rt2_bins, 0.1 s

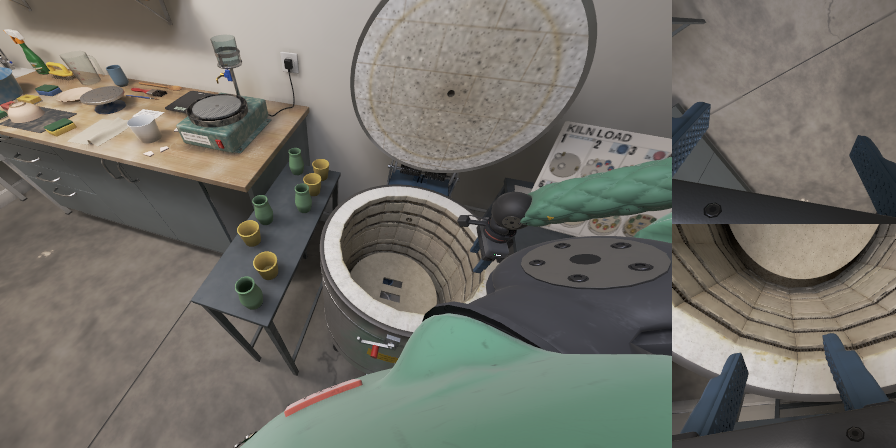R 269 -601 616, 0 0 -100, 75 -67 0, 60. L 591 692 1053, 0 0 -100, 0 100 0, 110. Base. Head -30 50. Camera 122 -38 1266, 55 -32 -77, -50 -87 0

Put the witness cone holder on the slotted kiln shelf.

0 110 122 127 128 128 129 116 128 128 128 128 128 128 0 128 128 128 128 128
